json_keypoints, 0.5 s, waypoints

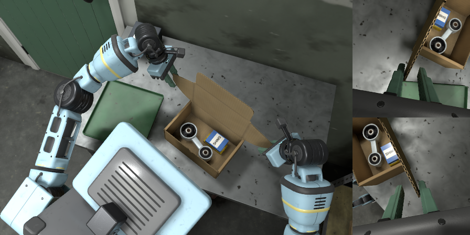R 619 -231 189, 13 42 -90, 95 -31 0, 28. L 651 157 189, 6 -42 -90, -99 -16 1, 25. Base. Camera 209 -174 1161, 31 23 -92, 57 -82 -1
{"right": {"points": [603.1, -281.4, 297.1, 596.6, -224.1, 189.2, 642.0, -238.9, 189.2]}, "left": {"points": [643.7, 207.6, 297.8, 629.2, 153.1, 189.5, 673.3, 160.2, 189.3]}, "base": [0.0, 0.0, 0.000]}

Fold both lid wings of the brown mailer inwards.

{"right": {"points": [603.2, -281.4, 297.1, 601.0, -225.5, 189.2, 637.8, -237.5, 189.2]}, "left": {"points": [643.7, 207.5, 297.7, 632.1, 153.5, 189.5, 670.3, 159.7, 189.2]}, "base": [0.1, 0.0, 0.000]}
